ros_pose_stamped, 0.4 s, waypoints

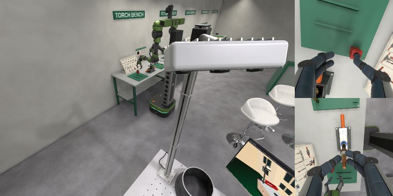R 428 -108 1093, 0 0 -100, -100 -4 0, 9, tips 0 -14 146, 12 12 147, -12 13 147. L 509 163 913, -1 -1 -100, 99 14 -1, 47, tips 0 32 146, 12 -32 146, -12 -31 146. Base. Camera -1060 1830 1866, 51 -63 -59, -77 -64 1
right_pose: {position: {x: 0.4284, y: -0.1082, z: 1.0931}, orientation: {x: 0.720, y: -0.694, z: -0.002, w: 0.001}}
right_gripper: {position: 0.0091}
right_thumb: {thumb_x: 0.0000, thumb_y: -0.0140, thumb_z: 0.1456}
right_index: {index_x: 0.0115, index_y: 0.0116, index_z: 0.1466}
right_middle: {middle_x: -0.0115, middle_y: 0.0130, middle_z: 0.1468}
left_pose: {position: {x: 0.5087, y: 0.1628, z: 0.9127}, orientation: {x: -0.657, y: -0.754, z: 0.004, w: 0.000}}
left_gripper: {position: 0.0468}
left_thumb: {thumb_x: 0.0000, thumb_y: 0.0324, thumb_z: 0.1455}
left_index: {index_x: 0.0115, index_y: -0.0315, index_z: 0.1465}
left_middle: {middle_x: -0.0115, middle_y: -0.0315, middle_z: 0.1461}
base: {forward: 0.0000, left: 0.0000, turn_left: 0.000}

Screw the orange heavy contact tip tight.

right_pose: {position: {x: 0.4233, y: -0.1065, z: 1.0928}, orientation: {x: 0.354, y: -0.935, z: -0.002, w: 0.001}}
right_gripper: {position: 0.0000}
right_thumb: {thumb_x: 0.0000, thumb_y: -0.0087, thumb_z: 0.1440}
right_index: {index_x: 0.0115, index_y: 0.0039, index_z: 0.1459}
right_middle: {middle_x: -0.0115, middle_y: 0.0069, middle_z: 0.1469}
left_pose: {position: {x: 0.5082, y: 0.1626, z: 0.9128}, orientation: {x: -0.657, y: -0.754, z: 0.004, w: 0.000}}
left_gripper: {position: 0.0467}
left_thumb: {thumb_x: 0.0000, thumb_y: 0.0321, thumb_z: 0.1448}
left_index: {index_x: 0.0115, index_y: -0.0313, index_z: 0.1465}
left_middle: {middle_x: -0.0115, middle_y: -0.0313, middle_z: 0.1461}
base: {forward: -0.0001, left: -0.0002, turn_left: 0.000}
